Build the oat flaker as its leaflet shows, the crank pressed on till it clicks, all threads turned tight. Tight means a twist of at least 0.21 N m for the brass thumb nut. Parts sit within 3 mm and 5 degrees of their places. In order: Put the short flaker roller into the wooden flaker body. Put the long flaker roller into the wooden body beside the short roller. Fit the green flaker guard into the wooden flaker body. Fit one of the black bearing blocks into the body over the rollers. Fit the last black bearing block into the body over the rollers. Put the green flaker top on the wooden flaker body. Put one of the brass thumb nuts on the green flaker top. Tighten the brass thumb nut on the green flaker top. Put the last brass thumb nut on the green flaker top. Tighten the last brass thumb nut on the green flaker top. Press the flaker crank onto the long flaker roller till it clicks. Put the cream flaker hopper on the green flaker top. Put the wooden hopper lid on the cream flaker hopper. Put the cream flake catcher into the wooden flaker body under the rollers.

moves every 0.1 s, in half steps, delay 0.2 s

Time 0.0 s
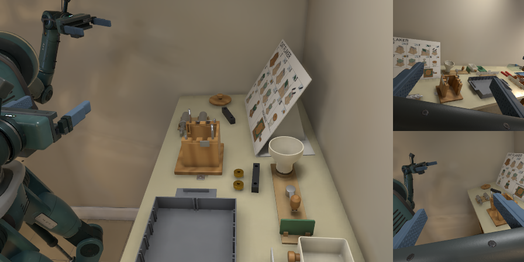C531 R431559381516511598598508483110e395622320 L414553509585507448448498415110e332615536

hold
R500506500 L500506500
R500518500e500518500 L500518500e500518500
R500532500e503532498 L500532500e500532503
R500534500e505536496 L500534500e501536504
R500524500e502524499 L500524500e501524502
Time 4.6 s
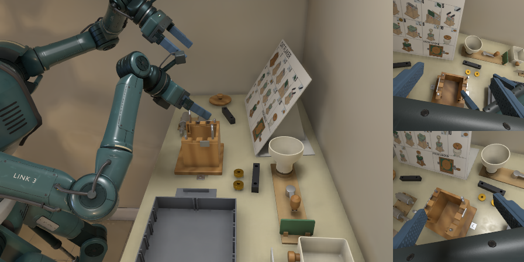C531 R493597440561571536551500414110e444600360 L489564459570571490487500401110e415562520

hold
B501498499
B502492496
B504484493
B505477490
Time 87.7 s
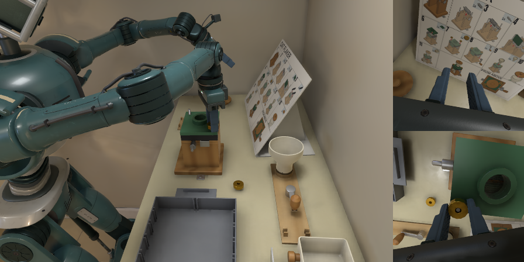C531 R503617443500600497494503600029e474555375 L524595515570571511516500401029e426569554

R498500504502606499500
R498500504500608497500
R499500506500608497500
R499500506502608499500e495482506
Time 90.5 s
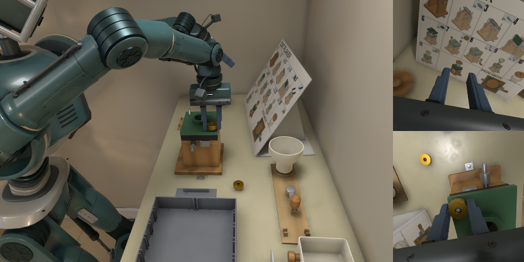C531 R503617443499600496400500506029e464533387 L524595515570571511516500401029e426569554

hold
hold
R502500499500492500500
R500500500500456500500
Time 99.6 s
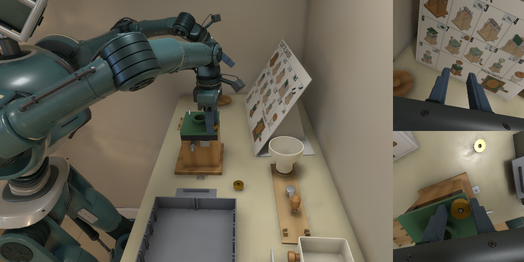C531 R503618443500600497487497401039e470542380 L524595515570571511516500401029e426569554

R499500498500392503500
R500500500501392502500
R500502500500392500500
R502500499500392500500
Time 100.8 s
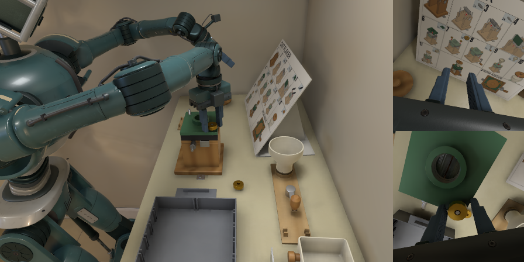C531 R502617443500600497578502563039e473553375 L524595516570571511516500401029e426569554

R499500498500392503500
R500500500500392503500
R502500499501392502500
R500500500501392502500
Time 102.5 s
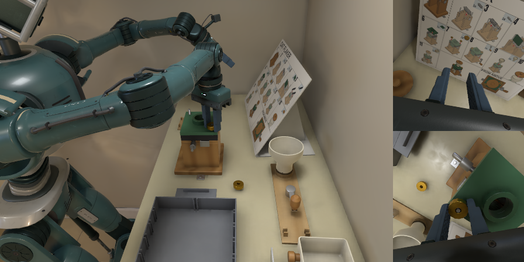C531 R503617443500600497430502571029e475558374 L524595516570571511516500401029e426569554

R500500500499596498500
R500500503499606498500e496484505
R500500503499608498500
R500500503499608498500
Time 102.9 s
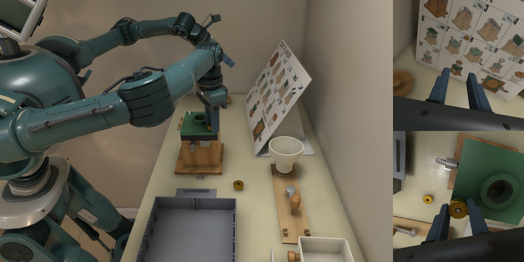C531 R503618443500600497473503596029e474557374 L524595515570571511516500401029e426569554

R500500503499608498500
R500500503499608498500
R499500506499608498500
R499500506500608497500e494478509
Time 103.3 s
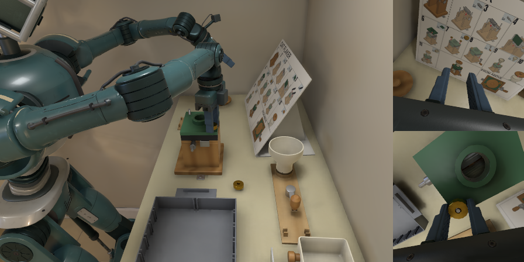C531 R503618443499600497558503581029e474554375 L524595515570571511516500401029e426569554

R499500506500610497500
R500500507500608497500
R500500507500606497500
R500500507500606497500
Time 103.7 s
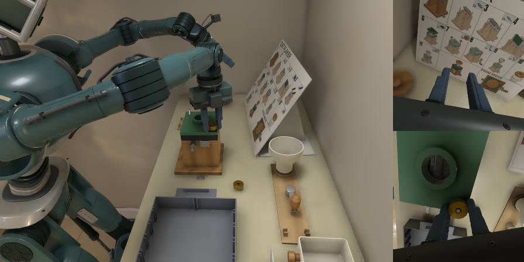C531 R502618442499600496597502525029e473551376 L524595515570571511516500401029e426569554

R502500509502608496500
R503500508501610494500
R503500508499608496500
R503500508499608496500
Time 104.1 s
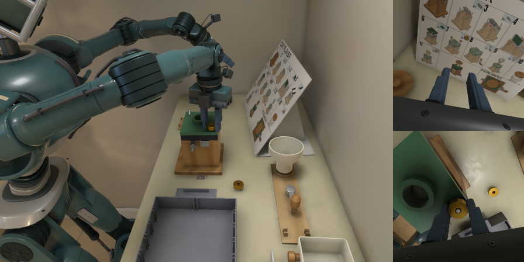C531 R502618442499600497586499449029e472548377 L524595515570571511516500401029e426569554

R503500508499608496500e489476513
R503500508499608496500e489474515
R503500508499608496500e489476515
R503500508499608496500e489478515
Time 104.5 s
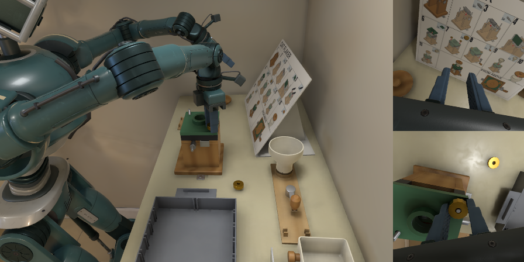C531 R502618442499600497524497403029e471545378 L524595515570571511516500401029e426569554

R503500508500608497500e489480515
R502500506500608497500e489480515
R502500506500608497500
R502500506500606497500
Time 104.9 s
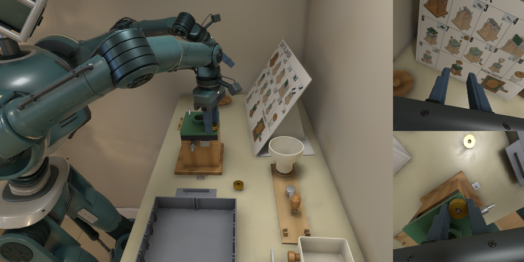C531 R502618443500600496439497420029e468539381 L524595515570571511516500401029e426569554

R502500506500608497500
R500500507500608497500
R500500507502584496500
R500500507502542496500
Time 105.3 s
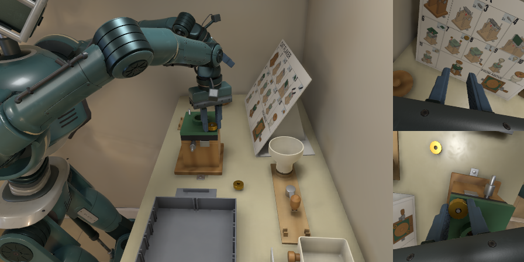C531 R502618443499600496403498477029e466536384 L524595515570571511516500401029e426569554

R499500506502512499500
hold
hold
R499500506502498499510
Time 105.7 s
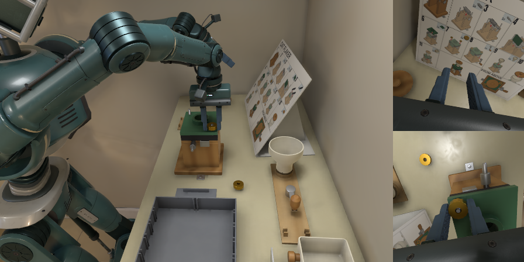C531 R503618443500600496400500506029e465534386 L524595515570571511516500401029e426569554

hold
hold
hold
R502500499500476500500
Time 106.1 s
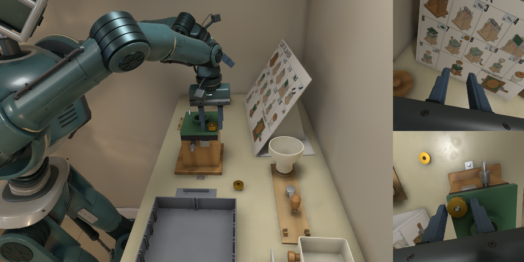C531 R502618443500600497400500506039e465534386 L524595516570571511516500401029e426569554

R502500499500434500500
R500500500498404501500
R500500500500394503500
R502500499500392503500e511518487
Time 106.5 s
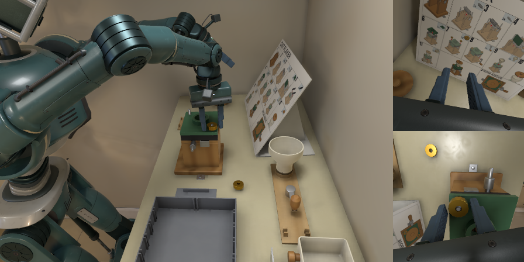C531 R502618443500600497406499465039e466536384 L524595515570571511516500401029e426569554

R500502497500392500500
R500500500500392500500
R500500500498390501500
R500500500500392503500
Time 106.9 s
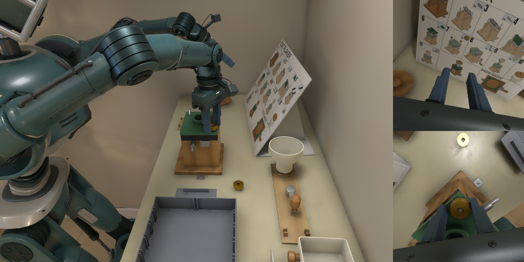C531 R503618443500600497459497409039e469540381 L524595515570571511516500401029e426569554

R499502498500392503500
R502500499501392502500
R500500500500390500500
R500500500500392500500e505510496
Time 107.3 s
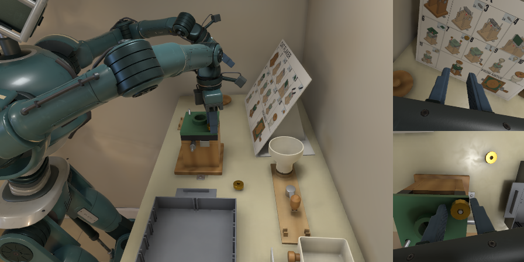C531 R503618443500600497537497407039e471545378 L524595515570571511516500401029e426569554

R500500500498392501500
R500500500500394503500
R500500500500392503500
R502500499501392502500
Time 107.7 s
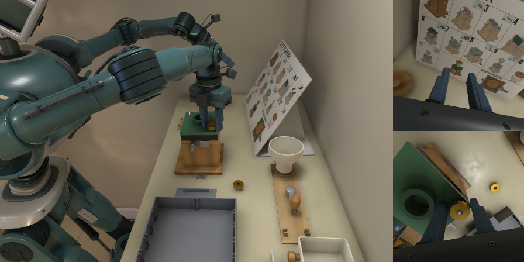C531 R503618443500600496592499461039e472548377 L524595516570571511516500401029e426569554

R500500500500390500500
R499502498498390501500
R500500500500392503500
R502500499500392503500e502510496
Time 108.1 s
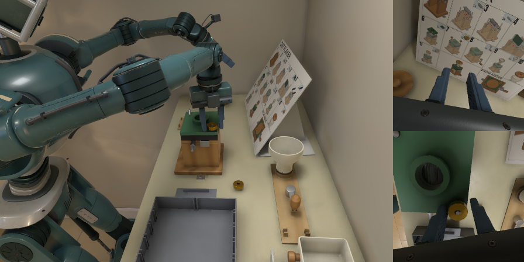C531 R502618443500600496592501538039e473552376 L524595515570571511516500401029e426569554

R500500500501392502500
R500500500500392500500
R500500500498392501500
R500500500498392501500
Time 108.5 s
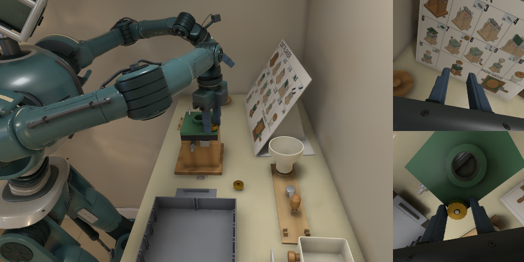C531 R503618443500600497538503593039e474555375 L524595515570571511516500401029e426569554

R500502500500392503500
R499502498500390503500e502506499
R500500500500392503500
R500498500500414500500
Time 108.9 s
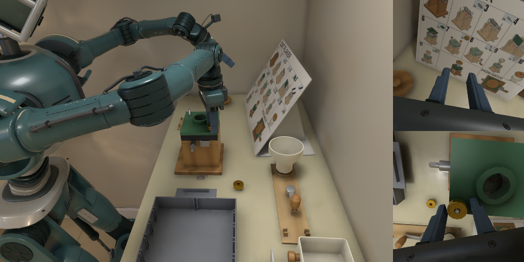C531 R503618443500600497460503592039e474557375 L524595515570571511516500401029e426569554

R500500500500456500500
hold
hold
R500500500500502500461
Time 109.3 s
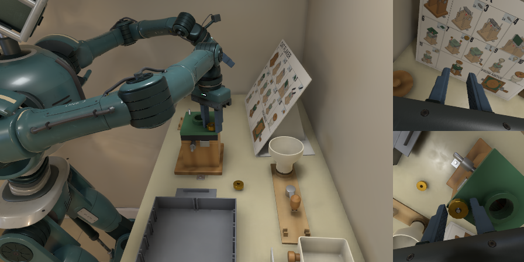C531 R503618443500600497428502570039e475558375 L524595515570571511516500401029e426569554

hold
R500500500500500500500
hold
R500500500500508500500
R500500500500544500500
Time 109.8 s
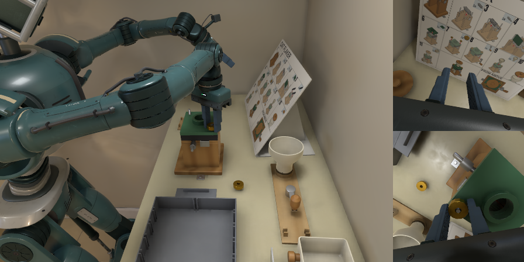C531 R503618443500600497428502570029e475558375 L524595515570571511516500401029e426569554

R500500500500584497500
R500500500500604497500
R500500503500608497500e496482505
R500500503499608498500
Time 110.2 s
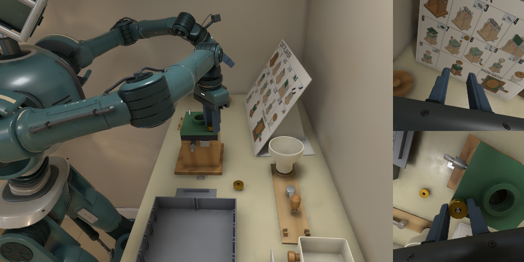C531 R503618443500600497462503593029e474557374 L524595515570571511516500401029e426569554

R500500503500608497500
R500500503500608497500
R498500504499608498500
R499500506500608497500
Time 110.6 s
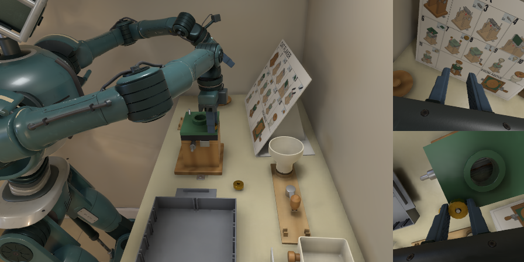C531 R503618443500600497540503592029e474554375 L524595515570571511516500401029e426569554

R499500506500608497500
R499498506502608499500
R500498507502608499500e494480509
R500498507502608496500
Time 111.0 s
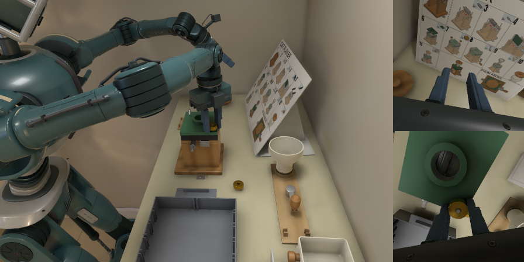C531 R502618442500600496589502545029e473552376 L524595515570571511516500401029e426569554

R500498507502608496500
R503498508502608496500
R503498508502608496500
R503498508501608494500
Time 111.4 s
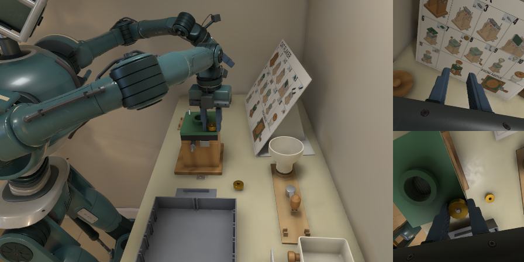C531 R502618442499600496591500458029e472548377 L524595515570571511516500401029e426569554

R503498508499608496500
R503498508499608496500e491476514
R503498508499608496500e489474515
R503498508499608496500e489476515
